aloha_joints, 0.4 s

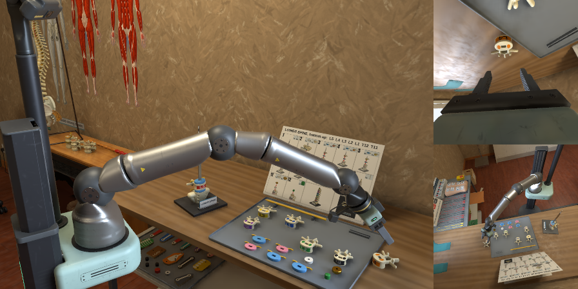R joints 28 65 -10 49 24 30 -21, 758 -437 109, 55 -27 -79, 44 90 0, 63. Torso joints 477. Base. Camera -198 -1058 754, 49 81 -33, 85 -52 -1
[0.493, 1.134, -0.181, 0.856, 0.419, 0.523, -0.358, 0.58, 0.477, 0.000, 0.000, 0.000]

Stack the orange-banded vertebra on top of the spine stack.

[0.497, 1.194, -0.164, 0.870, 0.422, 0.438, -0.371, 0.58, 0.477, 0.000, 0.000, 0.000]
